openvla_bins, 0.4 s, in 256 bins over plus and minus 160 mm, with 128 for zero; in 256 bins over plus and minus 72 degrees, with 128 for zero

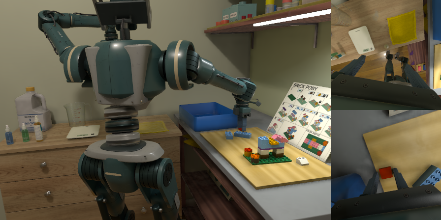R 421 96 1456, 4 98 22, 15 21 -97, 40. L -279 -253 1424, 4 97 23, 95 3 -32, 110. Base. Camera 465, -4 -97 -23

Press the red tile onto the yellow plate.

128 129 128 128 128 128 1 128 128 128 128 128 128 255 128 128 128
